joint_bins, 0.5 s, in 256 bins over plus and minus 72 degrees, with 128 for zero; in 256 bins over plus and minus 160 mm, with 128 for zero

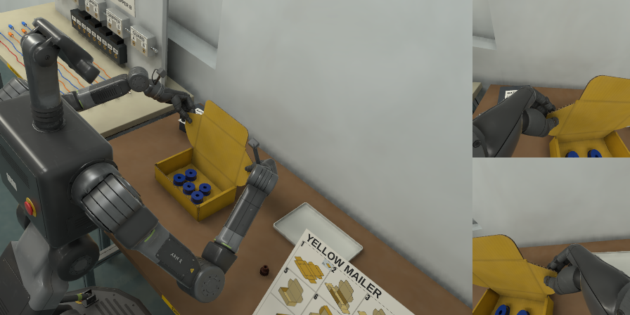R joints 28 25 -11 101 51 -69 47, 548 -151 175, 7 76 -65, 98 -16 -8, 0, tips 15 39 125, 22 53 126, 4 54 125, -13 52 122, -27 55 110. L joints 34 38 -26 99 61 -57 53, 551 154 174, 4 -76 -65, -99 -12 8, 0, tips 17 -41 124, 23 -53 125, 3 -52 125, -13 -51 122, -27 -51 109. Torso joints 313. Base. Camera -322 -838 1171, 57 49 -66, 73 -68 12

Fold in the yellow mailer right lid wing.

116 104 111 159 35 100 193 0 131 143 117 127 119 123 128 123 125 129 125 126 128 128 128 116 104 120 162 33 82 205 0 128 128 128 128 129 127 128 128 128 128 129 128 128 128 128 128 128 128 128
